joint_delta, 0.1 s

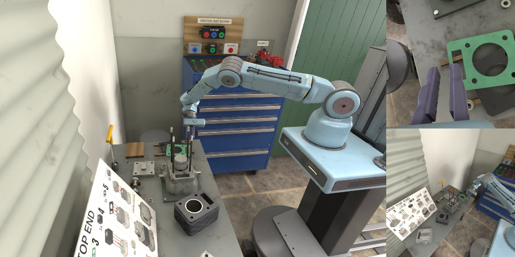R joints 25 79 -30 68 -79 -105 -125, 563 -266 85, 12 72 -68, 99 -16 1, 14. Torso joints 569. Camera 746 663 691, -18 -84 -51, -98 18 5

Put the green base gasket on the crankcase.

R492525502495505519488500
